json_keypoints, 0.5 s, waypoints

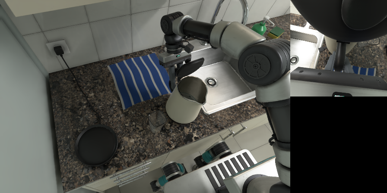R 93 -514 1027, -3 44 -90, 100 7 0, 24. Camera 416 -145 1670, -22 -48 -85, -93 36 3
{"arm": {"points": [97.0, -566.9, 1134.8, 71.6, -515.8, 1027.0, 115.4, -512.7, 1027.1]}}

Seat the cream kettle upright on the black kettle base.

{"arm": {"points": [97.5, -571.6, 1152.5, 83.7, -514.7, 1047.3, 103.6, -513.3, 1047.3]}}
